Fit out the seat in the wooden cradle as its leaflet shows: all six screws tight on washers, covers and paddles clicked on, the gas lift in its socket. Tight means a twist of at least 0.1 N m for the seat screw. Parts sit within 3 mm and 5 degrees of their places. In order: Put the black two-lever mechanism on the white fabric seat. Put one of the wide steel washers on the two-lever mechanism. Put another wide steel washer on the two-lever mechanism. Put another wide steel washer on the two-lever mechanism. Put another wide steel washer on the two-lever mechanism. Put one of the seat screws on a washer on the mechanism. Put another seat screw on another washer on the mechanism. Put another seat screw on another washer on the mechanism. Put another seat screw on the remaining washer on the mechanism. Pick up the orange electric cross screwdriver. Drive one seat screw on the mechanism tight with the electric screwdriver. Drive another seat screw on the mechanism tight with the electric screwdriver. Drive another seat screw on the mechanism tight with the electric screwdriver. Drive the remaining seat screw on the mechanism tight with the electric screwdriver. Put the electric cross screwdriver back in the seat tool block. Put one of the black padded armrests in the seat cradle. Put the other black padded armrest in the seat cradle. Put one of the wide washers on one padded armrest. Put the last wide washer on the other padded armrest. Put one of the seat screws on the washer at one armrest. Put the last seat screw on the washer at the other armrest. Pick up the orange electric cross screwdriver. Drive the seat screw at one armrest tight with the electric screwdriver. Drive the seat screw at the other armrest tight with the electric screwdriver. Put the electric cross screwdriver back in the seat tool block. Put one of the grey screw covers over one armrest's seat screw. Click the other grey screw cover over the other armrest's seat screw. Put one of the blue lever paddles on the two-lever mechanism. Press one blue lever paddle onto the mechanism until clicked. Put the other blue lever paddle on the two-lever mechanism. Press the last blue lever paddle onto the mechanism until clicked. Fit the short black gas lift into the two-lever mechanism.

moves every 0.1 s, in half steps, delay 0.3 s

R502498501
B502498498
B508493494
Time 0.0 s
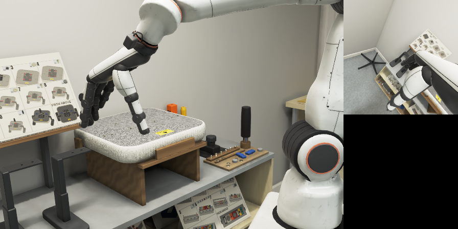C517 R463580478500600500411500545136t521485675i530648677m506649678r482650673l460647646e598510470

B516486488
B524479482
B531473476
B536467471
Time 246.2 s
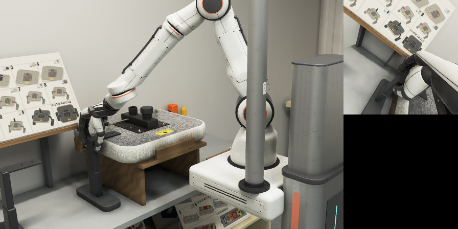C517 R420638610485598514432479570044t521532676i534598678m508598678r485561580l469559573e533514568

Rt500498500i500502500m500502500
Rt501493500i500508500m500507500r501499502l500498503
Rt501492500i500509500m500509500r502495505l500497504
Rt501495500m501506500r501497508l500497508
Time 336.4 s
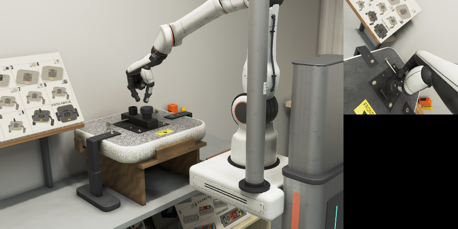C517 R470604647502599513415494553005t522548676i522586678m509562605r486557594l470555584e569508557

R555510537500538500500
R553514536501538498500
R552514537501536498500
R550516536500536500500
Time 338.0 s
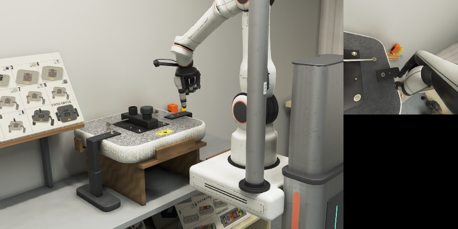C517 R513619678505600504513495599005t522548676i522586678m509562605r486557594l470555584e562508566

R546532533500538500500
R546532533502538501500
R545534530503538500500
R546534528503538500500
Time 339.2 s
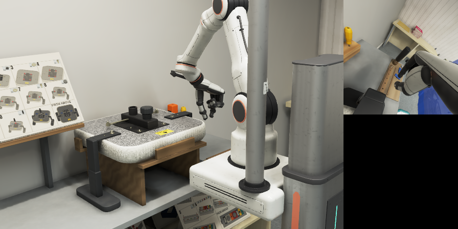C517 R542641699503600504584495554005t522548676i522586678m509562605r486557594l470555584e548518598

R540538531503536500500
R540536531503536500500
R541536529503538500500
R536538528503536500500
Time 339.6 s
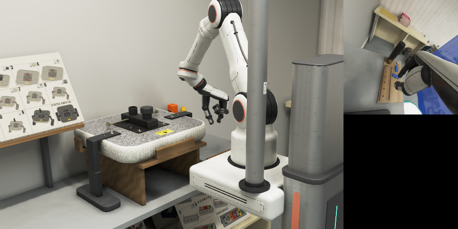C517 R549648705504600504595495532005t522548676i522586678m509562605r486557594l470555584e547523608

R536538528503536500500
R538538529503536500500
R538538529503536500500
R536538528504536498500
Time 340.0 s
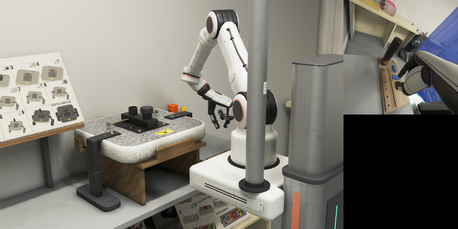C517 R558658713505600504600495501005t522548676i522586678m509562605r486557594l470555584e546536624

R535538530506536499500
R537538531504536501500
R538538529503536500500
R535536527504534498500
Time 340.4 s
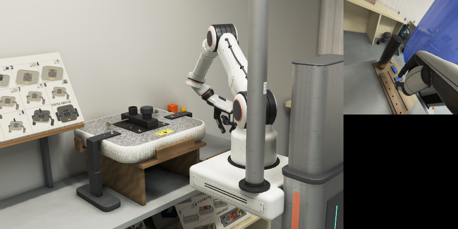C517 R566666720507600505596495472005t522548676i522586678m509562605r486557594l470555584e548550636

R529532525504530498500
R523524519503524500500
R516518512502516501500
R510510507503508500500
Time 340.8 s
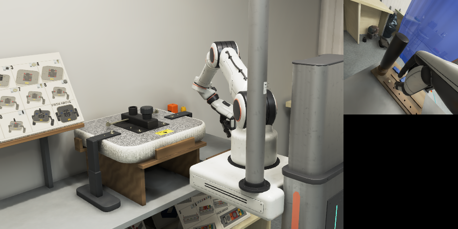C517 R573674726509600505587495451005t522548676i522586678m509562605r486557594l470555584e551563643

hold
R500498500500500500500
R500496497
hold
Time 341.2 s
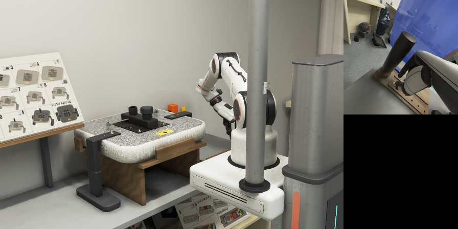C517 R576677729510599505581495441005t522548676i522586678m509562605r486557594l470555584e553575647

R500504497
R500516497
R498530496
R498540496
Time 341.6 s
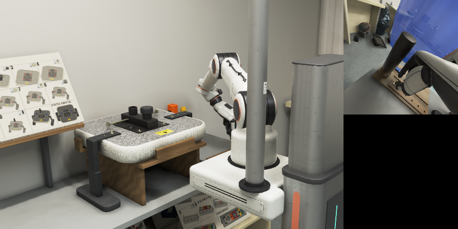C517 R576677729509599504581495441005t522548676i522586678m509562605r486557594l470555584e553575647

R498540496
R500528497
R501512498
R501502498
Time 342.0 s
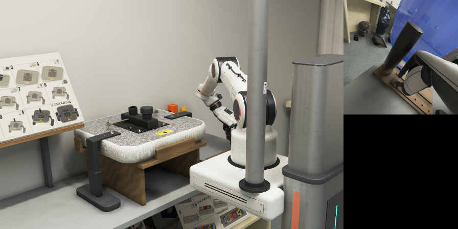C517 R576686728510599504581494441005t522548676i522586678m509562605r486557594l470555584e553581648

hold
hold
hold
hold
R498496496
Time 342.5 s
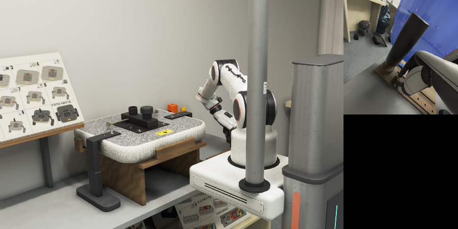C517 R576688729509599504581495441005t522548676i522586678m509562605r486557594l470555584e553582649

hold
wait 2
R500500500t499504500i500497500
hold
Rt500504500i500497500
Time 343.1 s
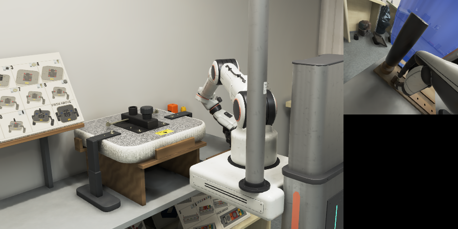C517 R575688728509599504581495441005t522548676i522586678m509562605r486557594l470555584e553582649

R501498498t500504500i500497500
Rt500499500i500497500
Ri500496500
Rt501502500i500499500
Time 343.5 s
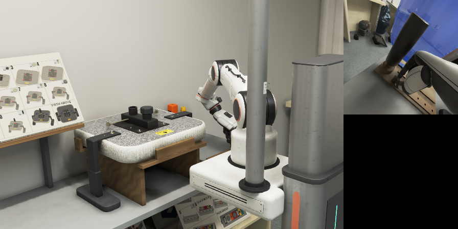C517 R575688729509599504581495441000t521551677i522582678m509562605r486557594l470555584e553582649

Rt501507499i500497499m500500497r500500497l501501498
Rm500499495r500500496l501501496
R500498497t501507498i501496499m500500495r500500496
R500496497m500500495r500500496l501501496
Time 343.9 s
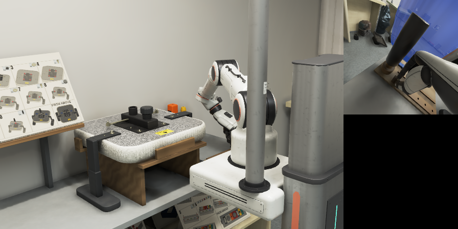C517 R575688729509599504581495441000t521551677i523581678m509562605r486557594l470555584e553582649

R500494497m500500496r500500496l500501497
R501494498m500500496r500501496l500501497
hold
Rm500501497r500501498l500501498
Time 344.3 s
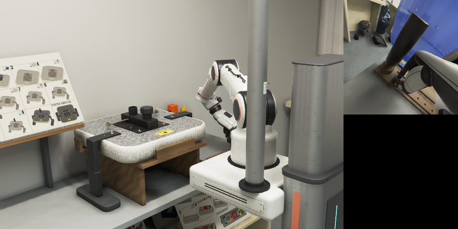C517 R575688729509599504581495441000t522552677i523580678m509562598r486557587l470557579e553582649

R500496497t500504499i500497499m500500499
Rl501500500
Rm500500502r500500501
R500490497l501499501
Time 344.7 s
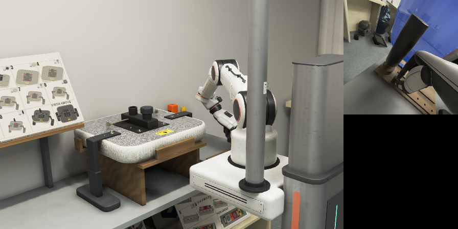C517 R575687729509599504581495441000t521553676i523581678m509563595r486558585l469558576e553582649

R500480497
R500470497
R496466495500498500500
R483458486500490500500
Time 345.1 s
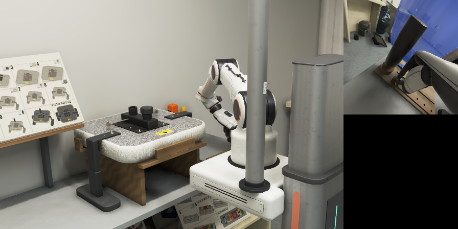C517 R575685729509599504581495441000t521553677i523581678m509563596r486558585l470557577e553580648

R470450474500484500500
R455438460500476500500
R443432452500472500500
R438426449498470499500
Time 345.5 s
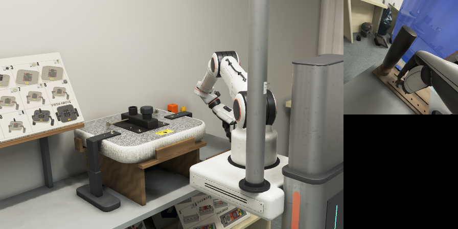C517 R572677726509599505585495447000t521553676i523581678m509563596r486558585l470557577e551568645

R440426447498470499500
R441426448498470499500i501495498
R446426449498472499500t500505499m500500499r499501499l500501500
R446424449498470499500l500501499
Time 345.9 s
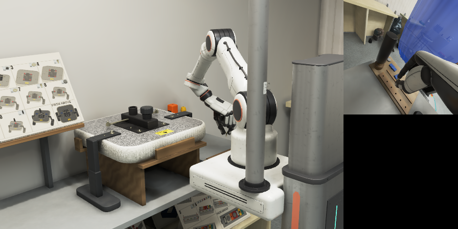C517 R561664717508599507594495465000t521553676i523581678m509563596r486558585l470557577e547551636

R447422450497470500500m500500498
R446422452497470500500r500501499
R448422453498470499500
R446424454498470499500
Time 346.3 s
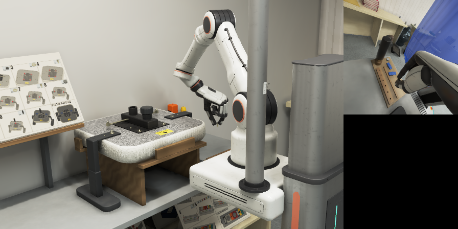C517 R548646705506599509599495491000t521553677i523580678m510563595r486559585l469558577e543530616

R441426455499470502500
R433436457499472502500
R424444458497470500500
R416456460498470499500
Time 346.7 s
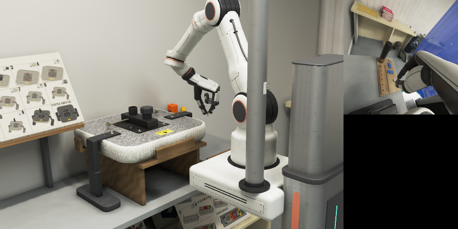C517 R535629695504599511599495514000t521553677i523580678m510563595r486560584l469558576e544519599

R410466461500470500500
R406478463499470502500
R410488468499470502500
R421498473499476502500
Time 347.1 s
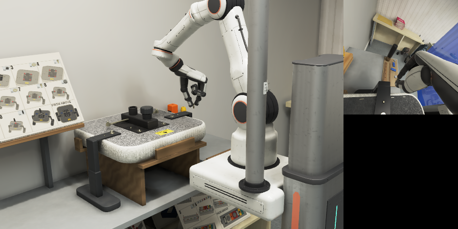C517 R519620687503599511594494534000t521553677i523580678m510563595r486560584l469558576e544515590

R436506479499482502500
R464512489498490503500
R486516495
R498510499
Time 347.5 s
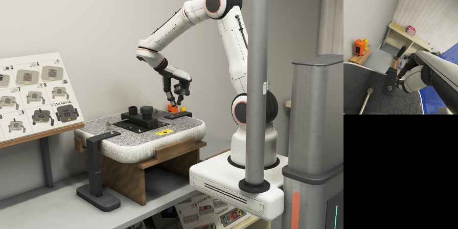C517 R501618680501599511585493552000t521553677i523580678m510563595r486560584l469558576e542514585

Rt501504499i500498500
R503498500m500499501r500499501l501500501
Ri500497499
Rl501499501
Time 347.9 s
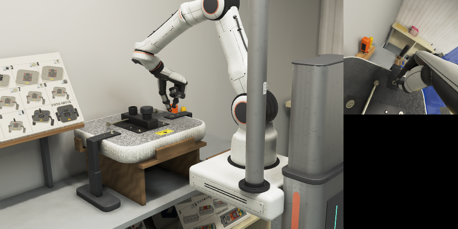C517 R497621679500599510584495554000t521553677i523581678m510563595r486560584l469558576e540515586

hold
R503500500
R504500501
hold
